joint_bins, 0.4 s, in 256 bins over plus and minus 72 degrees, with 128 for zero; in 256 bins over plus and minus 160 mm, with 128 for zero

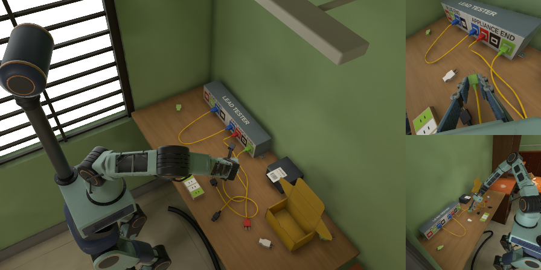R joints 60 53 40 109 23 28 68, 539 -61 66, 36 56 -75, 85 -52 1, 25. Torso joints 360. Base. Camera -63 -806 1378, 35 54 -76, 85 -53 1

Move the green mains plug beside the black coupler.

126 130 123 106 105 175 110 0 128 128 128 128
